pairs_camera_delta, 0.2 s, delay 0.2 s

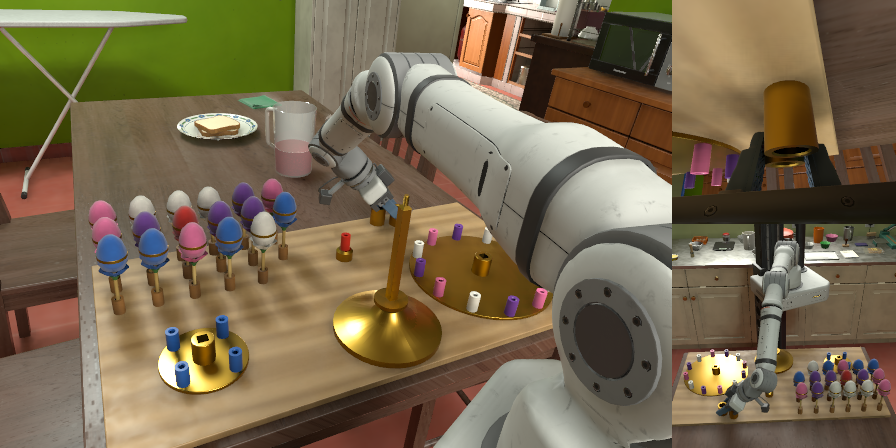R 135 -22 1069, 65 58 49, -19 -50 85, 31. Base. Camera 535, 7 -87 -49

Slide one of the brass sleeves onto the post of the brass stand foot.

position x=+1 y=-9 z=-6 rotation rx=+0.0 ry=-0.4 rz=-0.2 grip=-31 | base forward=+0 left=+0 turn_left=+0.0
